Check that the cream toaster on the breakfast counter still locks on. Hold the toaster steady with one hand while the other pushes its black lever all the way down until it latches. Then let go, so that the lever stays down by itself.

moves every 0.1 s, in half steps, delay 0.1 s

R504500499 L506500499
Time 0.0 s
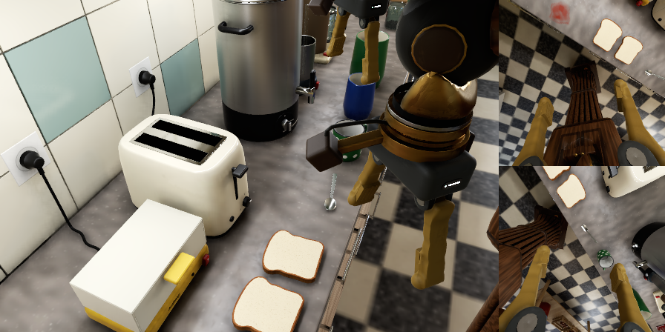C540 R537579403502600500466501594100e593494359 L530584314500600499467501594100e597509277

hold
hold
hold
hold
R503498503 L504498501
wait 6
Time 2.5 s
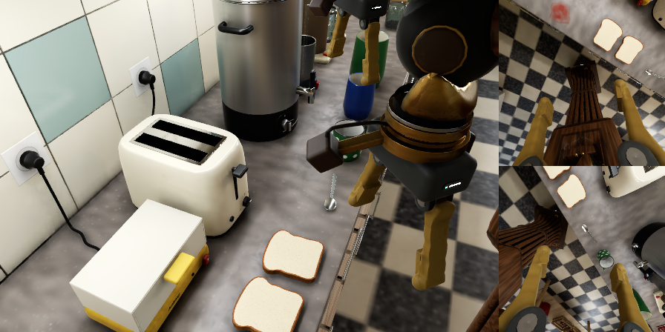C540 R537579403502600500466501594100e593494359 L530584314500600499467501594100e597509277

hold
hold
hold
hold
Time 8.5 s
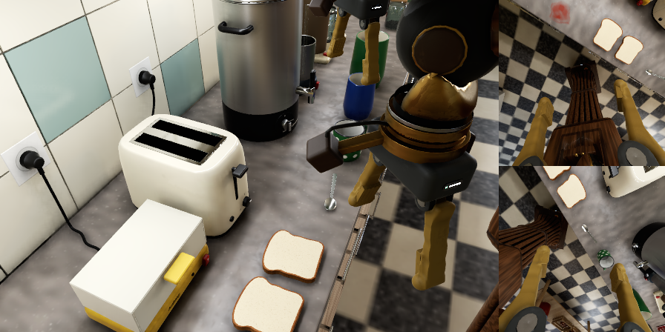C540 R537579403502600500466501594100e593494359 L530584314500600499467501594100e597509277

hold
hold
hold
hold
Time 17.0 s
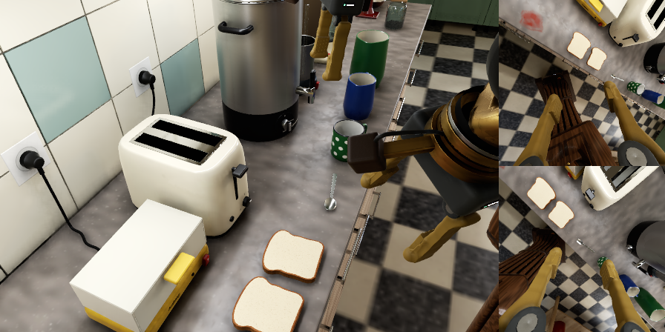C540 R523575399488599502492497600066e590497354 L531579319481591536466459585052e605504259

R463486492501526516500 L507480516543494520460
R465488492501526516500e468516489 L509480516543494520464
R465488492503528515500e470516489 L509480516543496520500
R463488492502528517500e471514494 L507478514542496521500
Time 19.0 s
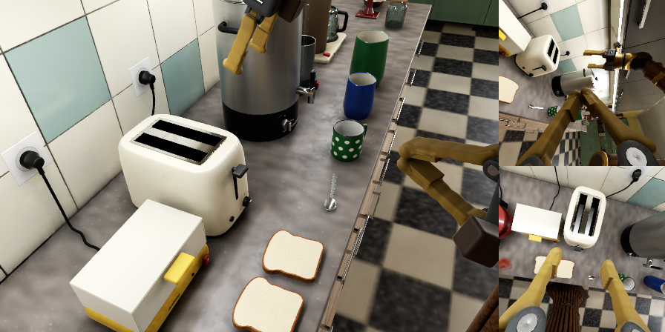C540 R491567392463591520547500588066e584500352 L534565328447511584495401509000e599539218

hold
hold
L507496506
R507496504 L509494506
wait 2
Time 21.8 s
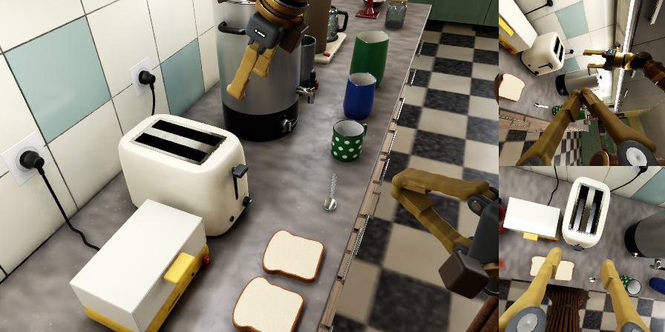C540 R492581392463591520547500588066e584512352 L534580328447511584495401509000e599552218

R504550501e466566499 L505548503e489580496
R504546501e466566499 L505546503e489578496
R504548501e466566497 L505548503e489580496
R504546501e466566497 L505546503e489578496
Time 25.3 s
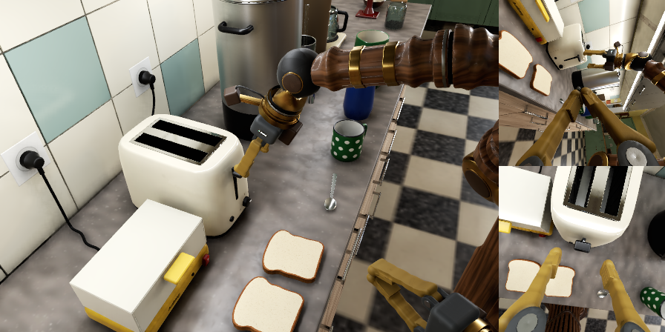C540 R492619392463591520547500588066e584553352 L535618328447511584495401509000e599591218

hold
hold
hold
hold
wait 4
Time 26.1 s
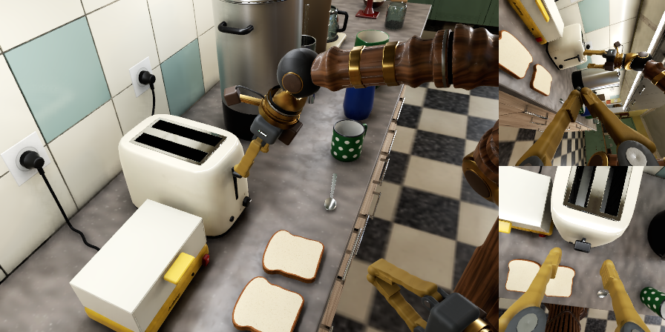C540 R492619392463591520547500588066e584553352 L535618328447511584495401509000e599591218

hold
hold
hold
hold
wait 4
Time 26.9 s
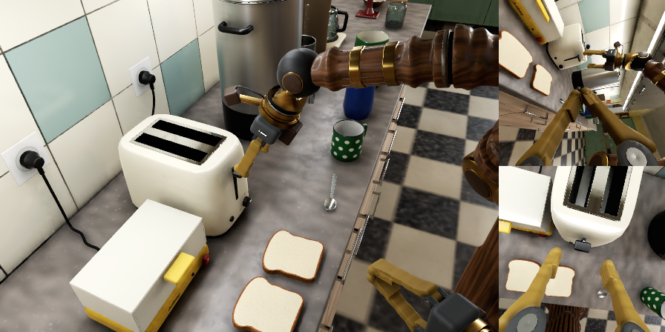C540 R492619392463591520547500588066e584553352 L535618328447511584495401509000e599591218

hold
hold
hold
hold
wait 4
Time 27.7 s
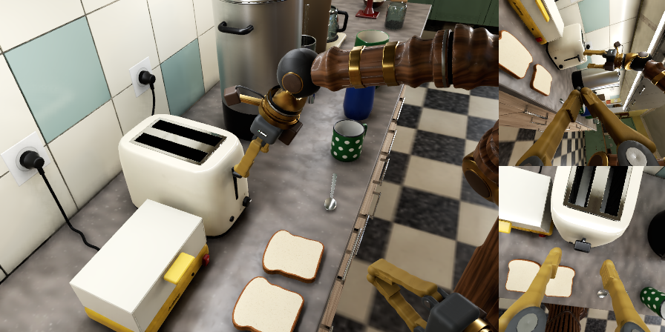C540 R492619392463591520547500588066e584553352 L535618328447511584495401509000e599591218

hold
hold
hold
hold
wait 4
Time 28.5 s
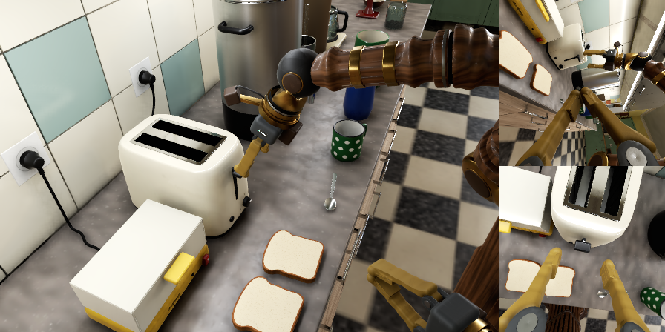C540 R492619392463591520547500588066e584553352 L535618328447511584495401509000e599591218

hold
hold
hold
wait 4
R499508504500500500494
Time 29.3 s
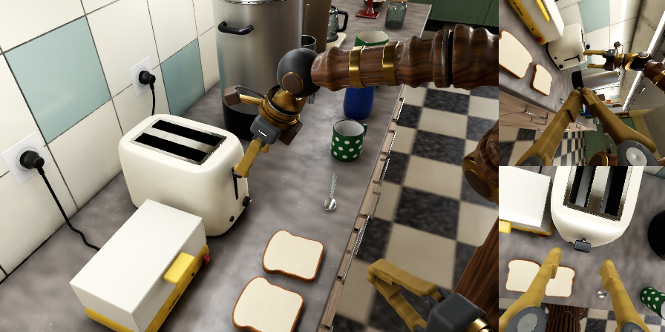C540 R492619392463591520547500588066e584553352 L535618328447511584495401509000e599591218

R497520505
R492536509
R490544510
R488544510
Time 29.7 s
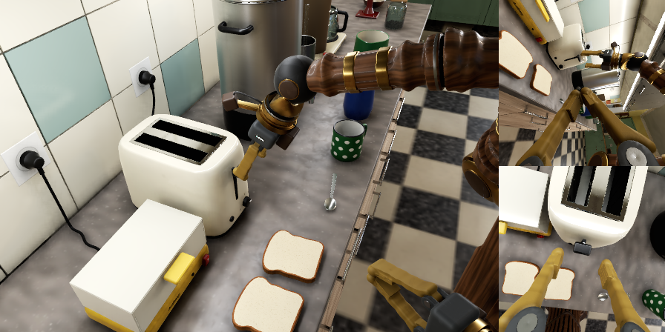C540 R490624393463591520547500588060e581553353 L535618328447511584495401509000e599591218

R488540510
R490534510
R492528509
R497516505
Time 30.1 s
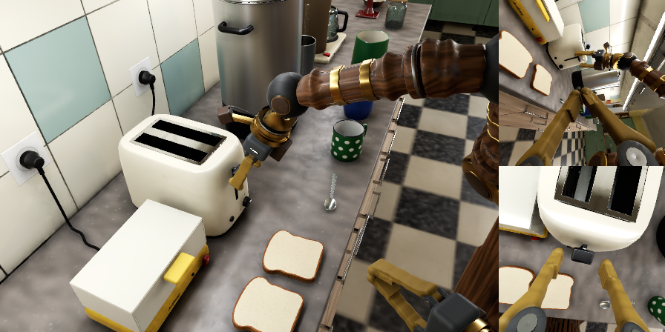C540 R488631394463591520547500588060e577555355 L535618328447511584495401509000e599591218

hold
hold
R504498501500502502460
R504498501500502500460
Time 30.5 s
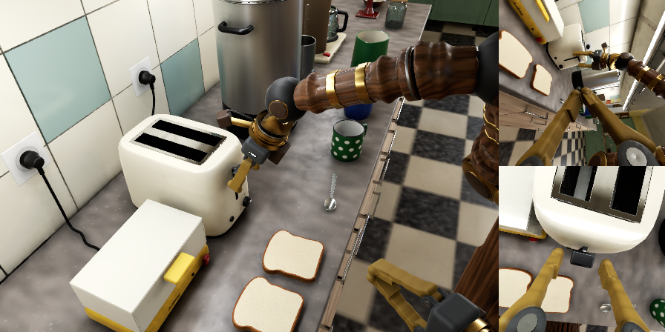C540 R487632395463591520547500588058e577555355 L535618328447511584495401509000e599591218

R504498501500500500460
R502498500500500500460
R503498503500500500490
R503498503500500500490
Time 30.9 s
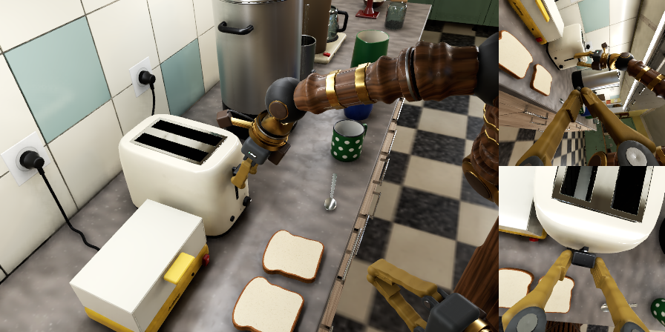C540 R487632394463591520548500588033e577555355 L535618328447511584495401509000e599591218

R504498501500500500490
R511498496
R519498490
R529498480500502500500
R541498470500504500500
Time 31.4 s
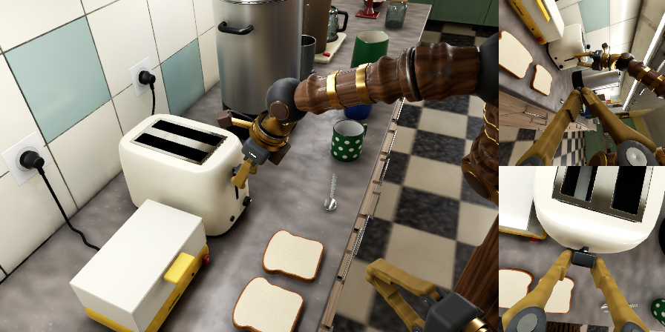C540 R489632393463591521549500587033e578555354 L534618329447511584494401509000e599591218

R549496464500504500500e511506476
R549496462e515500487
R546496465498502500500e514498493
R544496465498502498500e511498494
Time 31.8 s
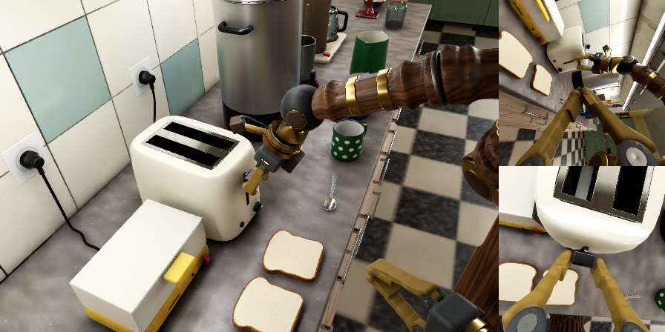C540 R495632388463590522551500586033e585553351 L534618329447511584494401509000e599591218

R540496468e505500495
R532496474e497502497
hold
R516496491498498500500
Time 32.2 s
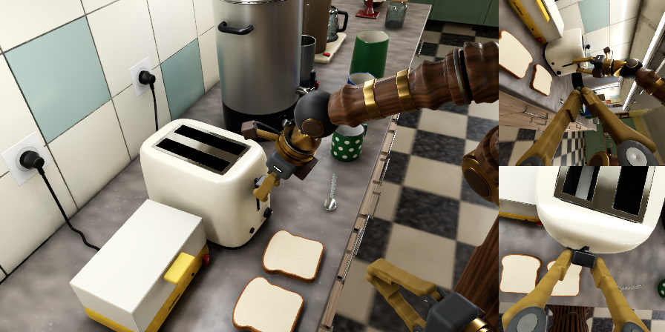C540 R499632385464590523552500585033e589551351 L534618329447511584495401509000e599591218

hold
hold
hold
hold
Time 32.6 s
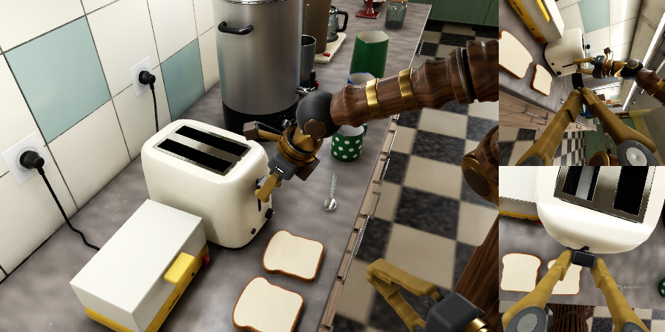C540 R499632384464591522552500585032e590551351 L534618329447511584494401509000e599591218

hold
hold
hold
hold
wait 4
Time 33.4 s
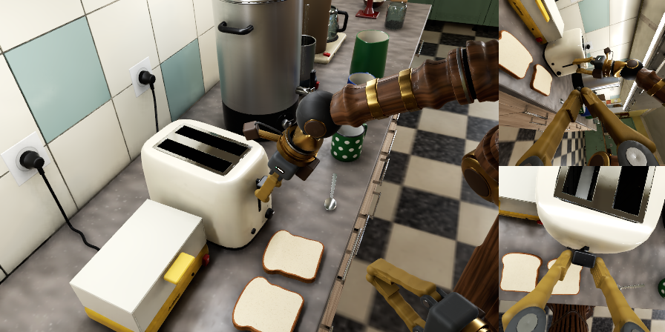C540 R499632384464591522552500585032e590551351 L534618329447511584494401509000e599591218

hold
hold
hold
hold
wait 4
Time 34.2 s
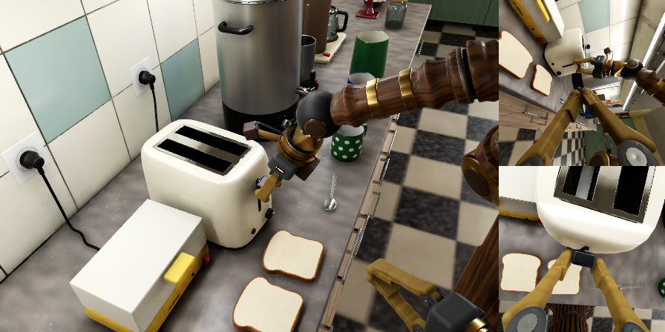C540 R499632384464591522552500585032e590551351 L534618329447511584494401509000e599591218

hold
hold
hold
hold
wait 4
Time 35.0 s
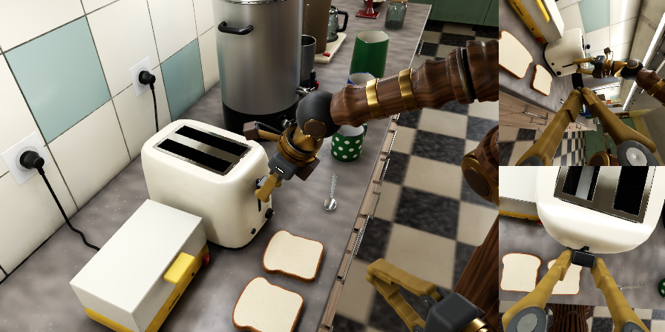C540 R499632384464591522552500585032e590551351 L534618329447511584494401509000e599591218

hold
hold
hold
hold
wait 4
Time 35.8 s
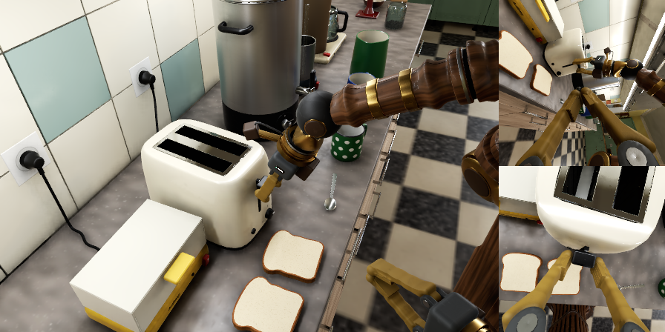C540 R499632384464591522552500585032e590551351 L534618329447511584494401509000e599591218

hold
hold
hold
hold
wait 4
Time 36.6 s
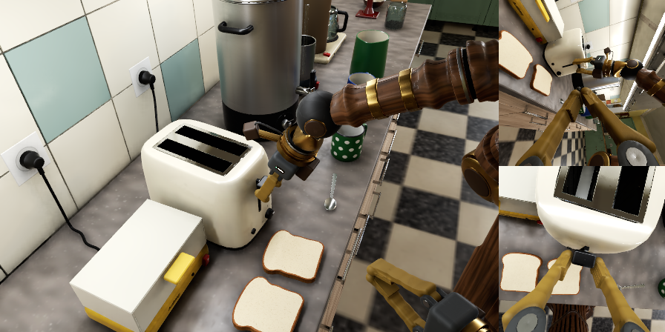C540 R499632384464591522552500585032e590551351 L534618329447511584494401509000e599591218

hold
hold
hold
hold
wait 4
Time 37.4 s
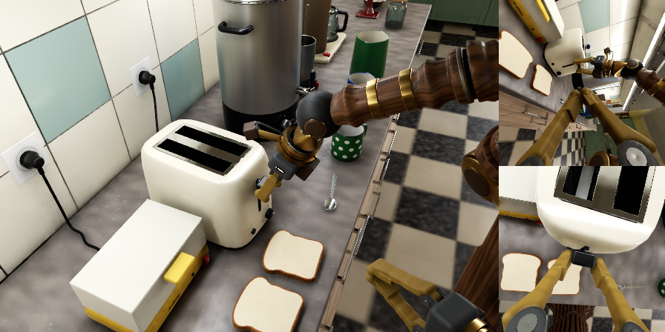C540 R499632384464591522552500585032e590551351 L534618329447511584494401509000e599591218

hold
hold
hold
hold
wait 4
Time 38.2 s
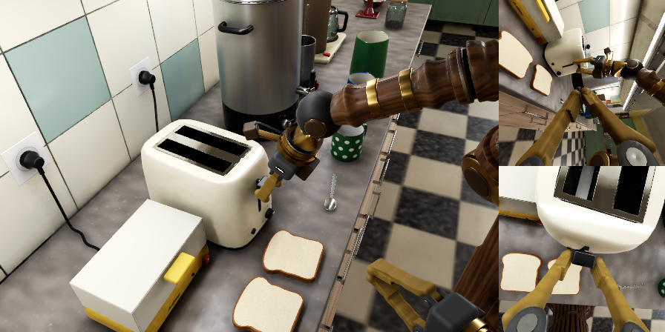C540 R499632384464591522552500585032e590551351 L534618329447511584494401509000e599591218

hold
hold
hold
hold
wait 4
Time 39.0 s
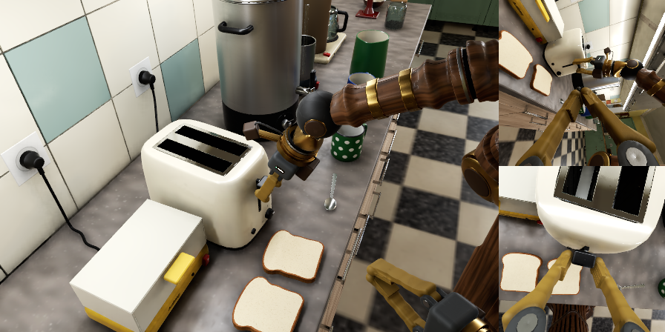C540 R499632384464591522552500585032e590551351 L534618329447511584494401509000e599591218

hold
hold
R506498499500500500500
hold
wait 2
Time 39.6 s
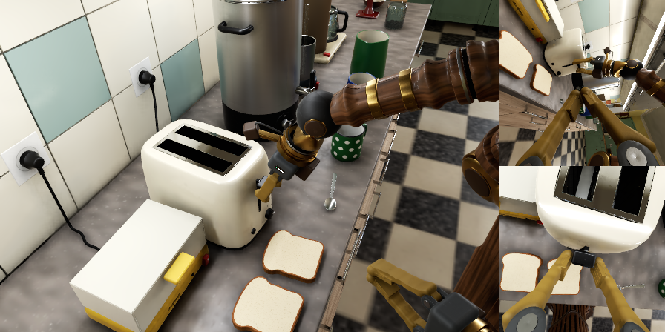C540 R499632384464591522552500585032e589551351 L534618328447511584495401509000e599591218

R504500501
hold
hold
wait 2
R504498501500500500515
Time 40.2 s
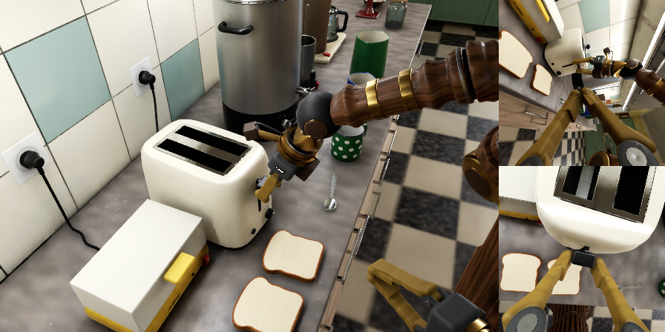C540 R499632384464591522552500585032e589551351 L535618328447511584495401509000e599591218

hold
hold
hold
R504488499500500500540 L500498510
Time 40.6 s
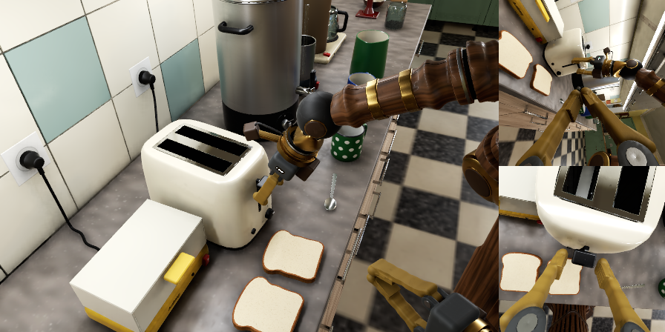C540 R499632384464591522552500585051e589551351 L535618328447511584495401509000e599591218

R507466497498500500540e484502509 L490498528
R504440501498500498540e488496520 L477500550
R494416511497500497524e480494526 L461500575
R475408523497500495500 L452502590500498500500
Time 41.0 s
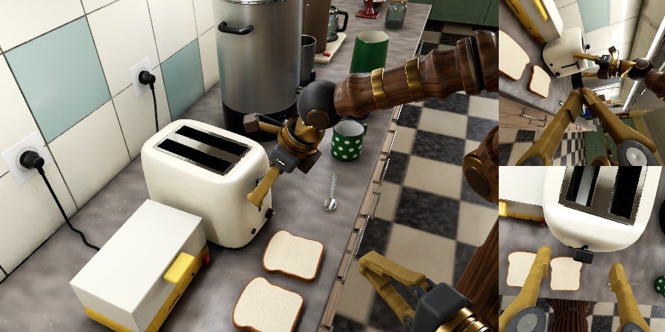C540 R499624384465591521552500585100e592549354 L531618335447511584495401509000e594590225

R453414537497502495500 L446502597
R435434547497502495500 L446504599502496500500
R422460557497502495500 L445502601
R413482561497500495500 L446502599
